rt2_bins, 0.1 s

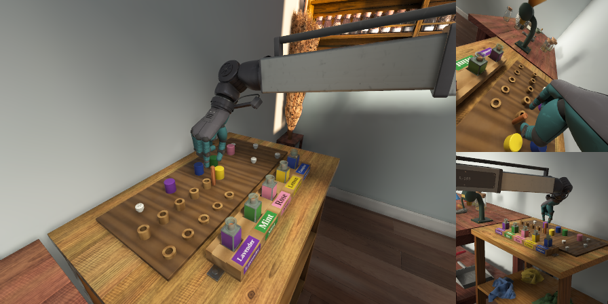R 796 31 89, 0 1 -100, 18 98 1, 14, tips 15 24 122, 15 70 123, 7 36 86, -9 31 79, -18 32 70. Camera 498 428 367, 47 -75 -46, -85 -52 -2

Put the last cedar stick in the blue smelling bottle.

0 128 128 125 127 127 128 238 128 129 128 128 128 128 128 128 128 128 128 128 128 128 128
